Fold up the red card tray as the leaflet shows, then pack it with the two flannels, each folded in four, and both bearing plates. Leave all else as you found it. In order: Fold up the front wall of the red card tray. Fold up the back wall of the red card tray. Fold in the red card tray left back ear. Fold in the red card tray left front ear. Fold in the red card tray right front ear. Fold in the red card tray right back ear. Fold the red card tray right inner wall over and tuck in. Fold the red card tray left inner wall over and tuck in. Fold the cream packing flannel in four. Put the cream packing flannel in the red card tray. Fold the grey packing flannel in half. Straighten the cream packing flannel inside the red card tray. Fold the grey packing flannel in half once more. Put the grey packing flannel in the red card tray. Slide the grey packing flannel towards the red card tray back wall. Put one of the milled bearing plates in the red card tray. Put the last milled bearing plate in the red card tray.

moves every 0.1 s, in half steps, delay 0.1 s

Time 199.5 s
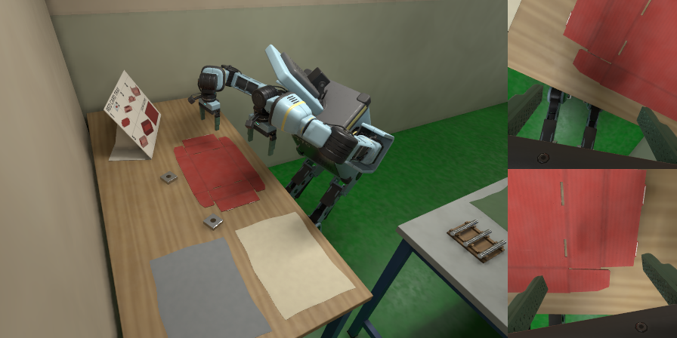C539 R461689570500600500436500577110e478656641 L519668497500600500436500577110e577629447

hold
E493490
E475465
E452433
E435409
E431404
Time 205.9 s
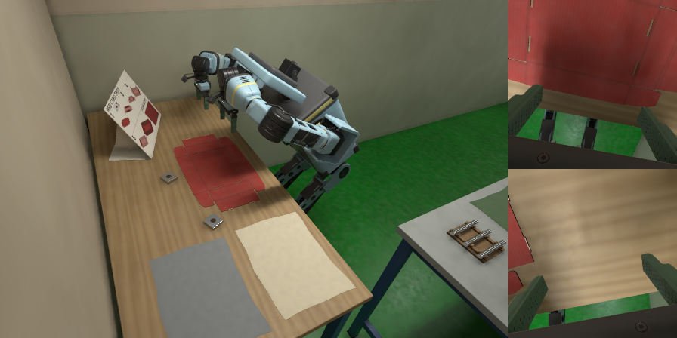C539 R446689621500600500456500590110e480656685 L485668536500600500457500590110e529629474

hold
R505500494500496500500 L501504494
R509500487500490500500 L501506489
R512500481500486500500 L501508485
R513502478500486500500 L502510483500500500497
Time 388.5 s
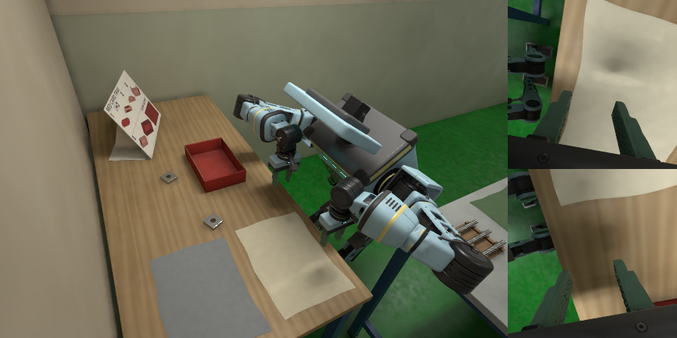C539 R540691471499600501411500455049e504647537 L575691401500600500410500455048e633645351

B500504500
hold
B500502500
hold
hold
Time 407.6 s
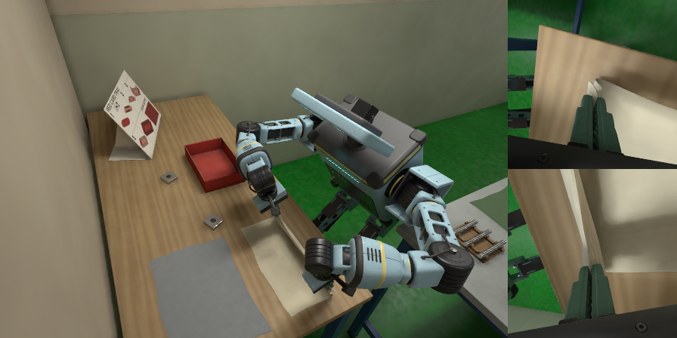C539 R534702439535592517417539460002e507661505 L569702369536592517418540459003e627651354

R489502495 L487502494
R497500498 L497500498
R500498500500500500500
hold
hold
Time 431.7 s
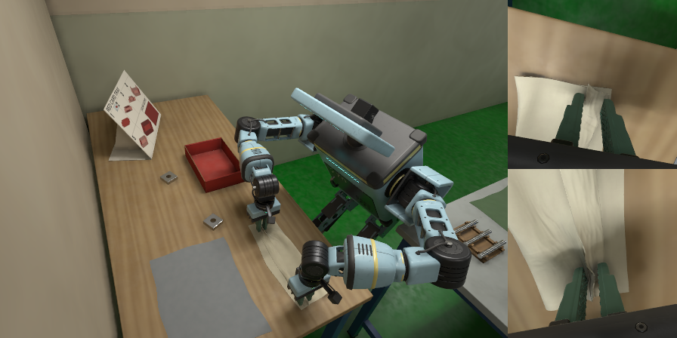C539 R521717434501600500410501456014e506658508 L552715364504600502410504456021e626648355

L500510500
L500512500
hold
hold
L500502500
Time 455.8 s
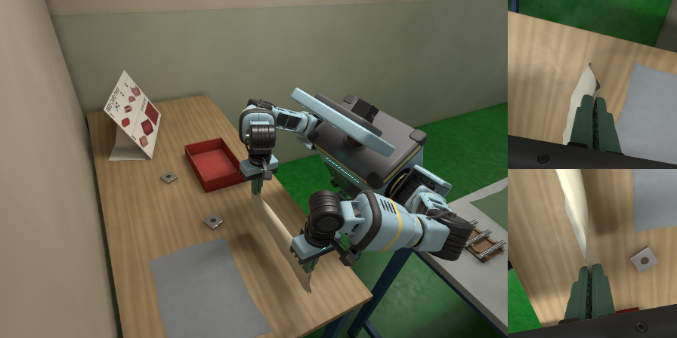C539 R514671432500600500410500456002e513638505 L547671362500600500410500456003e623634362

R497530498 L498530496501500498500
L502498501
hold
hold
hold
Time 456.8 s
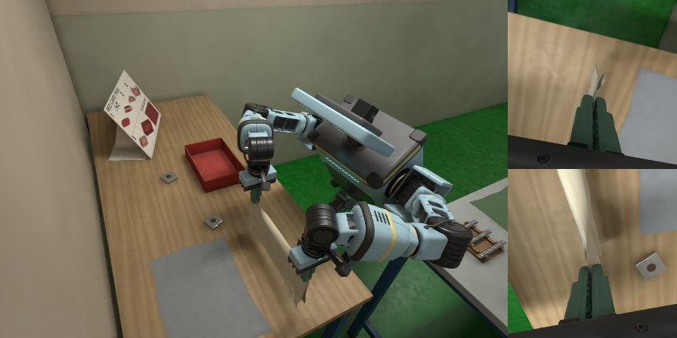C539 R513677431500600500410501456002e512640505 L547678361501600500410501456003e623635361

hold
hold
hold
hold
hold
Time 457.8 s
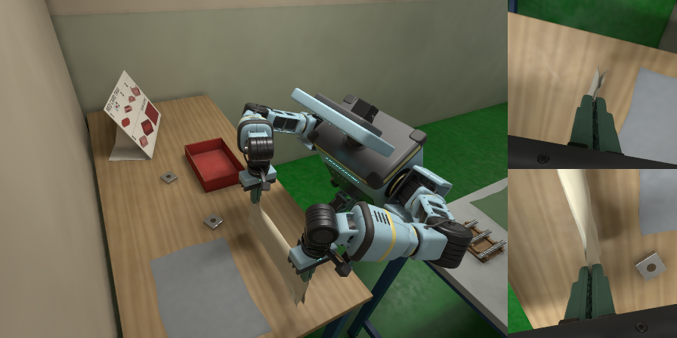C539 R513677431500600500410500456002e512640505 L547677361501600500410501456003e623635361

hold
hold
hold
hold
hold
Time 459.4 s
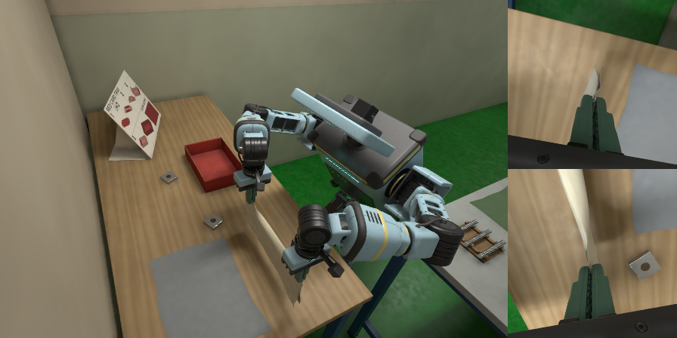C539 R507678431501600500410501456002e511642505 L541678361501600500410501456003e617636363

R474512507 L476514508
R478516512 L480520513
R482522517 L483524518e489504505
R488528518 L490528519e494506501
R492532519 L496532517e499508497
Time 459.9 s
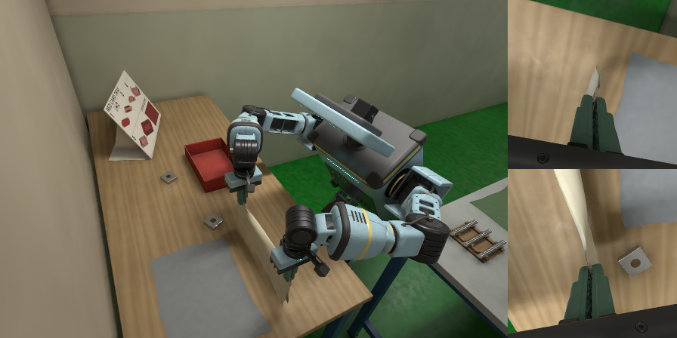C539 R501683434500600501410500456002e509645509 L535684364500600500410500456003e612638365

R502532516499500502500 L506532513499500504500
R511528512497500505500 L515526510497498508500
R521524512495500508500 L522522510495500511500
R529522514494500513500e492496531 L527522513493500514500
R531522515492500516500 L531522515492500516500
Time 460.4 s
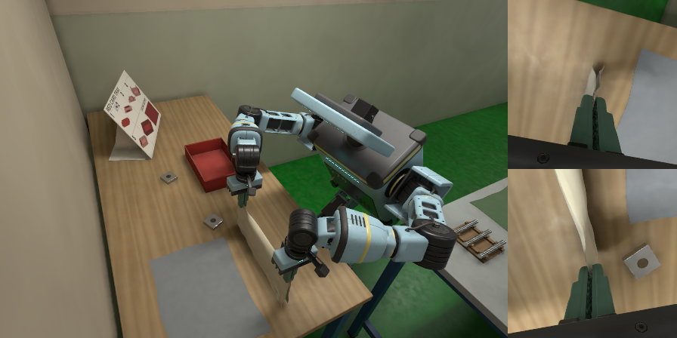C539 R504691438494600498410494456002e506647515 L539691368493600497410493456003e621640360

R532520516491500518500 L532520514492500516500
R531524515492500516500 L529522514492500516500
R527524513492500516500 L526522515492500516500
R525522514493500514500 L526522512493500514500
R525522514493500514500 L524522511493500514500
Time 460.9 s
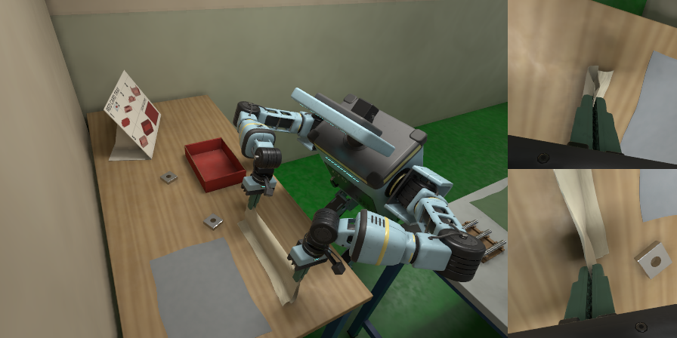C539 R512697442478597490413476457002e504647521 L547697372478597489413475457003e634642355

R523524513493500514500 L523524513493500514500
R521524512494500513500 L521524512493500514500
R521522512494500513500 L521522512494500513500e534508491
R521522512493500514500 L522522510494500513500e530508494
R521520512492500512500 L521520509494500513500e530510494
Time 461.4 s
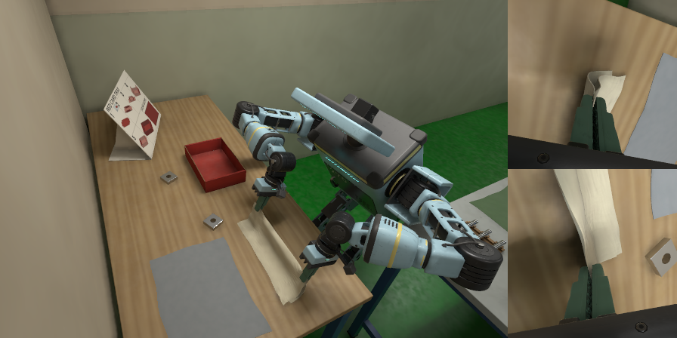C539 R518703445465592484417461459002e504649522 L553704375465592483417461459003e643645352

R519520510494500513500 L519520510494500513500
R518518509494500513500 L518518509494500513500
R518516509494500513500e501500491 L518518509494500513500
R518518509495500511500e504496486 L518516509492500512500
R518516509495500511500e502502487 L517516507493500510500
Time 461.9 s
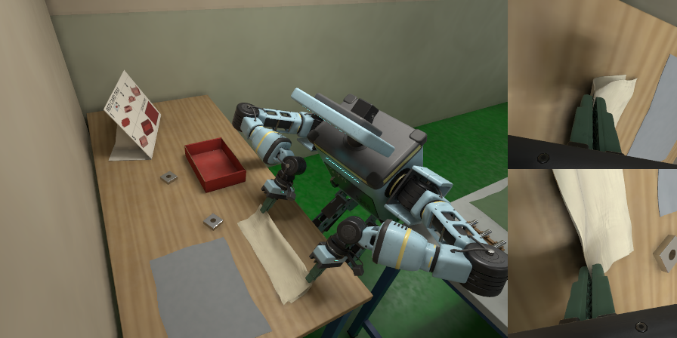C539 R523708447455587478422450462002e504650521 L558708377455587478422450462003e649648351

R515514510495500511500e503506485 L516516505495500511500
R514514507495500511500e501506484 L514514507495500511500
R514514507496500509500e505502482 L514512507495500508500
R514512507495500508500e504504483 L513512506495500508500
R512512508495500508500 L513512506496500509500
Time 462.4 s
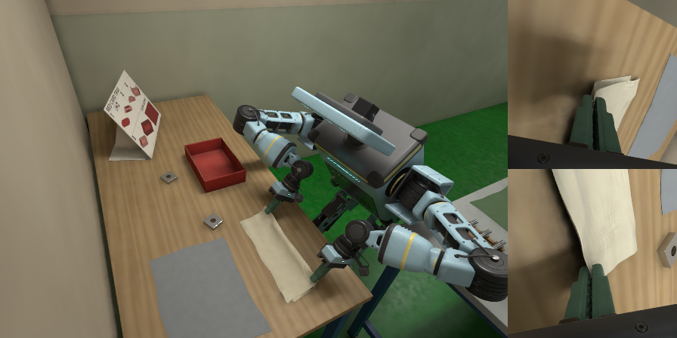C539 R528712449446580474428440465002e505650516 L562712379446580474428440465003e653652350

R511508505497500508500 L510506507497500508500
R507506504499500504500 L508506503498500503500
hold
hold
hold
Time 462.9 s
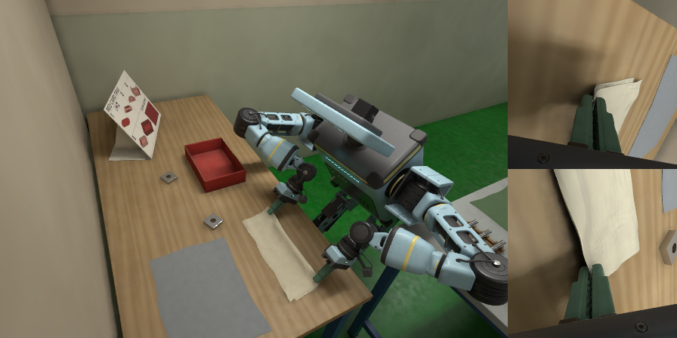C539 R530714451442577472431436466002e505652513 L564714380442577472431436466003e656655350

hold
R500498500500500500513 L500498500500500500513
hold
R500498500 L500498500
hold
R500498500 L500498500
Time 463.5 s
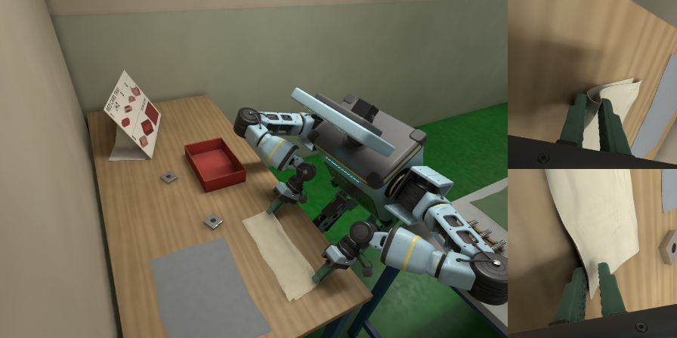C539 R530714451442577472431436466015e505651513 L564714380442577472431436466016e656655350

R502496501
R510490507503498495500 L504496505501500498500
R519484510508498488503 L507494507503500495500
R521478509507500486500 L510494507504500491500
R517476507505502484500 L510494507504500491500
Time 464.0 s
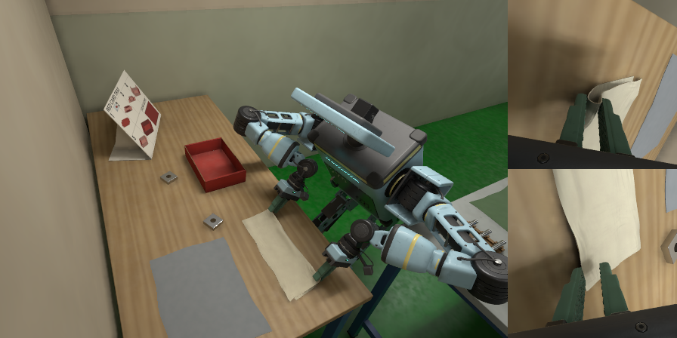C539 R533710452448581475427442464018e505649515 L566713382445580474428439465016e656654350

R512476500504502483500 L508490505504498491500
R508474496504506483506 L508488503505498489500
R504470491501512484500 L508488503506500487500
R502466487499516483504 L507486500508500488503
R499466483498520482500 L507482497506500487500e499494502
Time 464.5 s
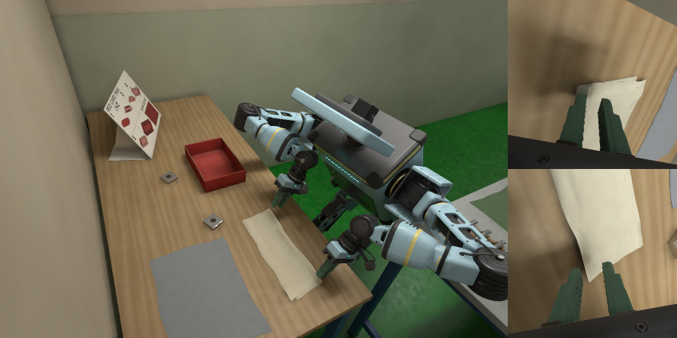C539 R535703451459589479417454468028e505647517 L568710383453585477423448462016e655651350

R499470480498526482504e505488496 L505478496506500487505e497496501
R500476478497528483500e507490490 L502472489507500486500e497492501
R500482478495528485500e505496489 L499464483508500484505e494492501
R498492477495528485500 L495460478509500482500
R499498476496528488505 L492462476508500484505
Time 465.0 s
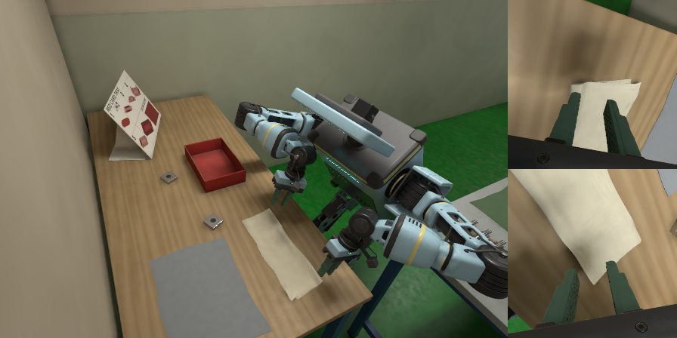C539 R535697446469594485406468491032e506645516 L568702380466592483417462459028e655649351

R500500474498528489500 L488466475507500486500
R500500474498528489500 L485474476507500486500
R500500474495528489500 L481484478506500487500
R500500471495528489504 L478492479505500489504
R501500469498530489500 L475494479505500489500
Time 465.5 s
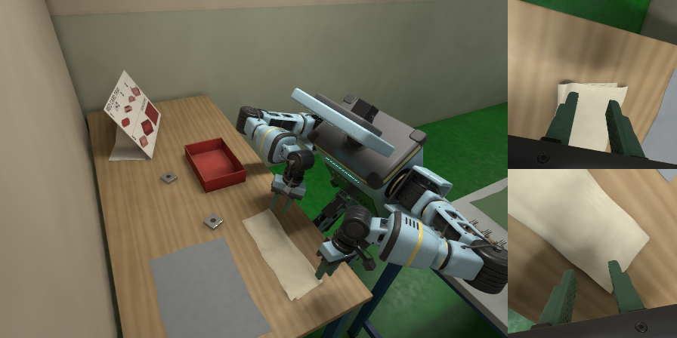C539 R535696438477597489404480521041e508647509 L564695373480597490413477457037e648645352

R501500469498530489500 L473496475505500489500
R501500469498530489500 L470498476504500491500
R501500469498530489504e512500474 L468496476504500491503
R501500469498530492500e512496479 L464496474505500492500
R501500469498530492500 L464498471505500492500
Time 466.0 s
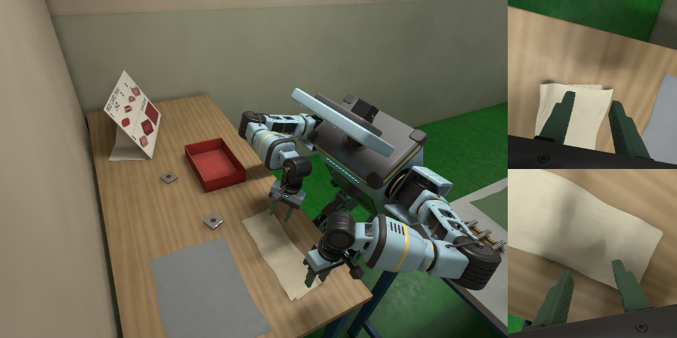C539 R535696430484598493412489546045e510648503 L556694367489599494411487456040e639644353

R502502468498530492500 L463498473503500492500
R502500468498528492500 L462496475502500494500
R501500469499528490500 L460498474502500494500
R501500469501528491503 L460500474502500494503
R503500471500526493500 L459498475502500497500
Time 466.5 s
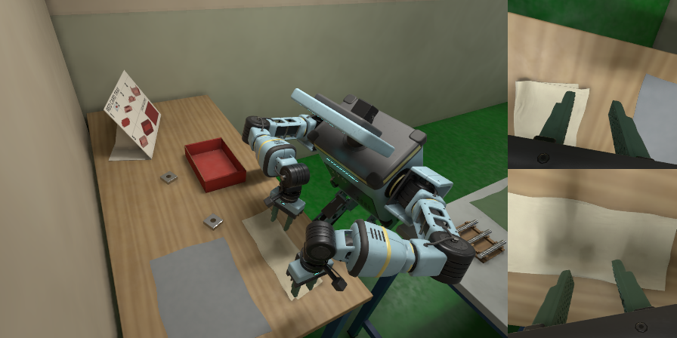C539 R535697421492600496429497570045e515650494 L544693359496600498410496456043e623645357

R501500472500524493500 L460498476502500497500
R500500474502524494500 L462500478
R502500475502522494500 L461500479499500497500
R501500477501520496500 L463500480
R501500477501520496500 L464500481501500498500
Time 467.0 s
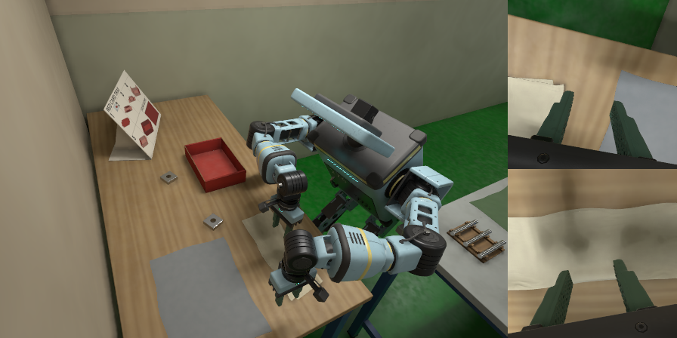C539 R536696414497600499444499583048e518651489 L534693353499600499410499456043e613646362

R502500479501518496500 L468500484
R502500482502514497500 L471500486
R499500490501508498500 L484500492
L494500498
R500500500
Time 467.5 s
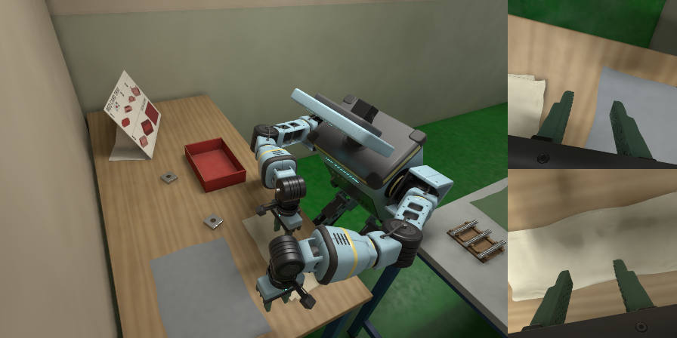C539 R536697410500600500456500590048e522651484 L527693350500600500410500456043e602647368

hold
R500502500
R502510501e497498501
R502520501e497504505
R501530503e496512499
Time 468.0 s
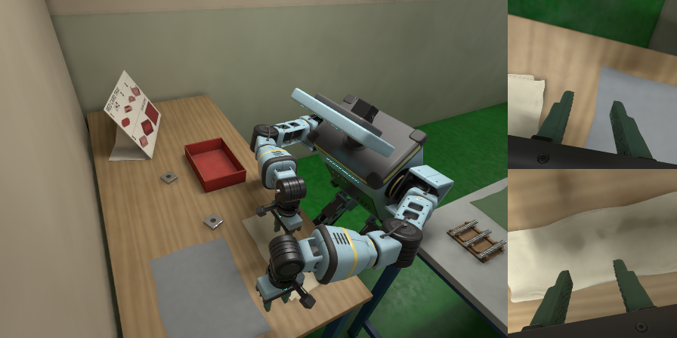C539 R536699410500600500455500589048e521652484 L527693350499600500410499456043e602647368

R501538503
R503544502
R503544502500502500500
R502542504
R501540503500500500503
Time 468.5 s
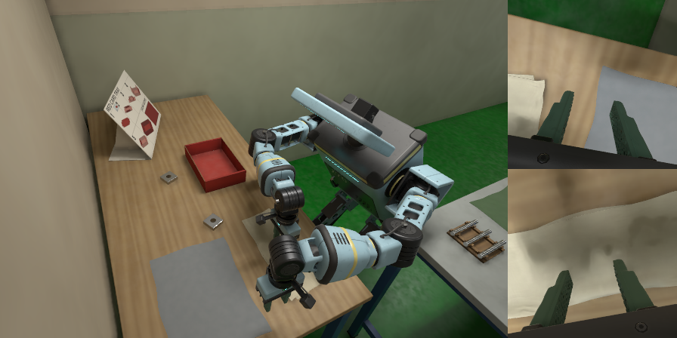C539 R536709411500600500456500590048e520657485 L527693350499600500410499456043e602647368

R501534503
R502524501
R502512501
hold
R500500500
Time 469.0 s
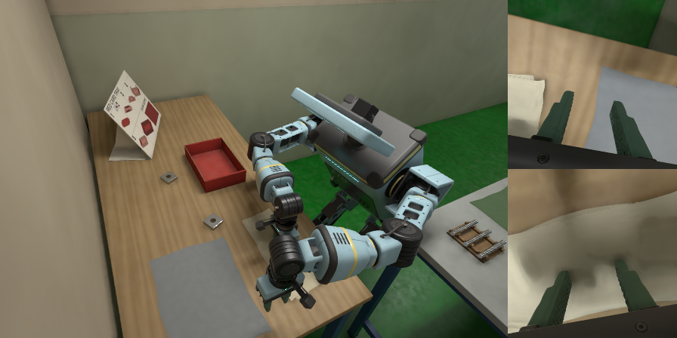C539 R537716411500600500456500590051e519661485 L527693350499600500410499456043e602647368

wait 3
R500502500
R500504500
R500506500
R500506500
R500506500
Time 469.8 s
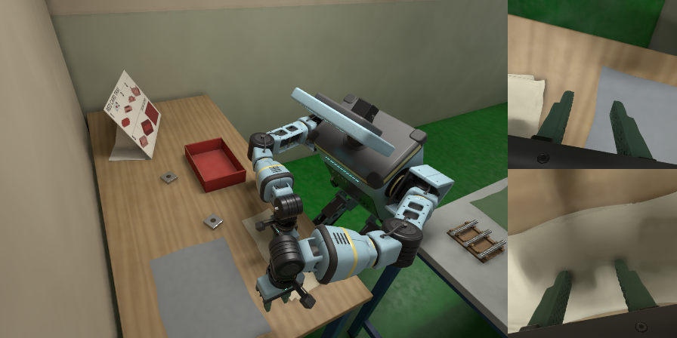C539 R537717411500600500456500590051e519662485 L527693350499600500410499456043e602647368

R500506500
R500506500500500500497
R500508500500500500509
hold
hold
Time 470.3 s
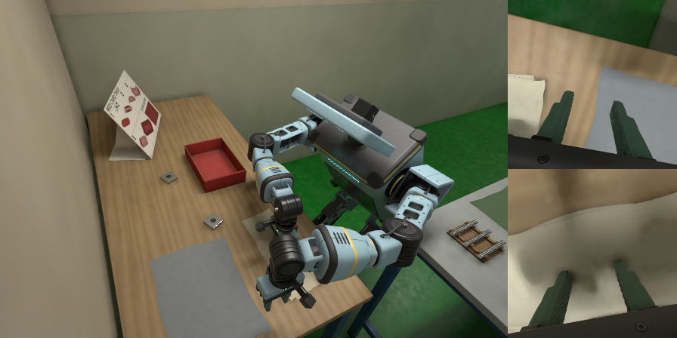C539 R537717411500600500456500590050e519662485 L527693350499600500410499456043e602647368

R500506500501500498490
R500506500501500498490
R500506500500500500490
hold
hold
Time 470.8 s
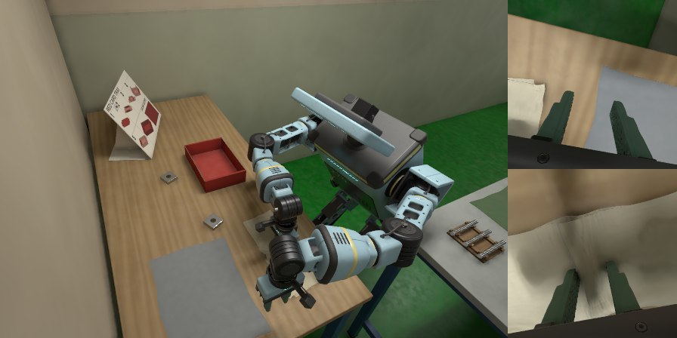C539 R537717411500600500456500590032e519662485 L527693350499600500410499456043e602647368

hold
R499506502500500500490
R499506502500500500490
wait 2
R500508500500500500490
R500506500500500500490
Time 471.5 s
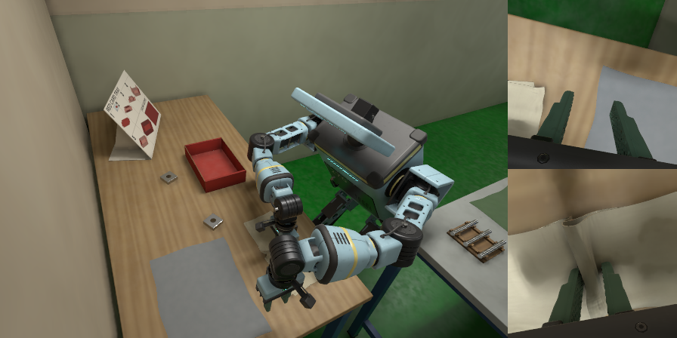C539 R537717411500600500456500590023e519662485 L527693350499600500410499456043e602647368

hold
hold
R500506500501500498493
R500508500501500498493
R500506500500500500496
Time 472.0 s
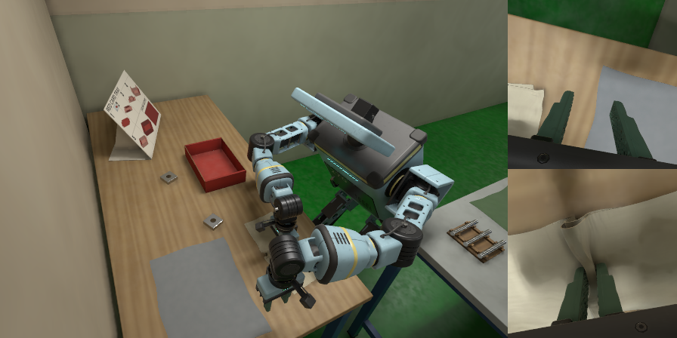C539 R537717411500600500456500590011e519662485 L527693350499600500410499456043e602647368

hold
R500506500500500500494
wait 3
R500508500
hold
hold
R500494500
R500488500
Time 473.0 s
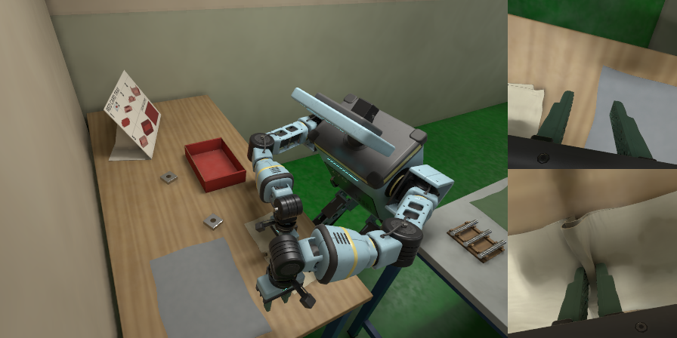C539 R537717411500600500456500590011e519662485 L527693350499600500410499456043e602647368

R500480500
R499472502
R499466502
R500464500
R498460499
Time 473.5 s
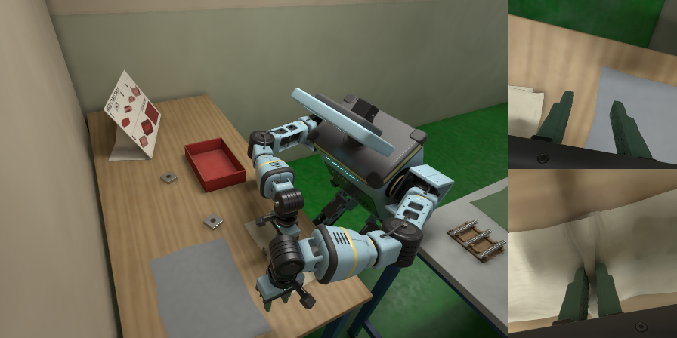C539 R537710411500600500456500590011e519659486 L527693350499600500410499456043e602647368

R500458500
R500456500
R500452500
R500448500e508466498 Le500500500
R500446500
